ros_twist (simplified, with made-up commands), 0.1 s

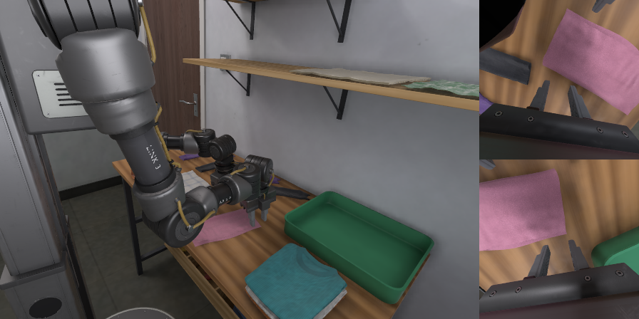R 480 -101 48, 13 5 -99, 99 2 14, 37. L 445 41 64, 17 -1 -98, -96 -24 -17, 37. Base. Camera 57 -663 585, 47 78 -41, 87 -49 5

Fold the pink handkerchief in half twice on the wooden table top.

right_twist: {linear: {x: 0.000, y: 0.000, z: 0.000}, angular: {x: 0.00, y: 0.00, z: 0.00}}
right_gripper: {position: 0.037}
left_twist: {linear: {x: 0.000, y: 0.015, z: -0.005}, angular: {x: -0.02, y: -0.01, z: -0.50}}
left_gripper: {position: 0.037}
cmd_vel: {linear: {x: 0.000, y: 0.000}, angular: {z: 0.00}}
